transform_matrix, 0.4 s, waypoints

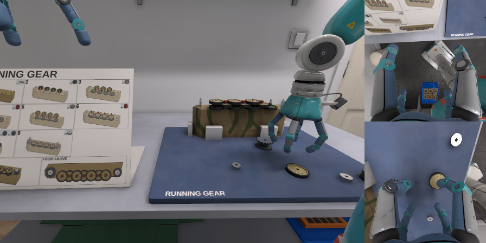R 206 -514 883, 0 -1 -100, -5 100 -1, 62, tips 0 -38 123, 38 0 123, 0 38 123, -38 0 123. L 415 -52 1113, 0 0 -100, 0 -100 0, 126, tips 0 73 123, 73 0 123, 0 -73 123, -73 0 123. Base. Head -43 21. Camera 145 -63 1077, 68 -64 -36, -68 -73 0
right matrix: -0.999 -0.047 0.000 0.206 -0.047 0.999 -0.005 -0.514 0.001 -0.005 -1.000 0.883; gripper: 0.062; thumb: 0.000 -0.038 0.123; index: 0.038 0.000 0.123; middle: 0.000 0.038 0.123; ring: -0.038 0.000 0.123
left matrix: 1.000 0.000 -0.001 0.415 0.000 -1.000 0.000 -0.052 -0.001 0.000 -1.000 1.113; gripper: 0.126; thumb: 0.000 0.073 0.123; index: 0.073 0.000 0.123; middle: 0.000 -0.073 0.123; ring: -0.073 0.000 0.123
base: 0.000 0.000 0.000
head: -0.749 0.366

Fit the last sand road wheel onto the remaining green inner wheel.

right matrix: -0.999 -0.047 -0.001 0.175 -0.047 0.999 -0.005 -0.496 0.001 -0.005 -1.000 0.842; gripper: 0.063
left matrix: 1.000 0.000 -0.001 0.415 0.000 -1.000 0.000 -0.052 -0.001 0.000 -1.000 1.112
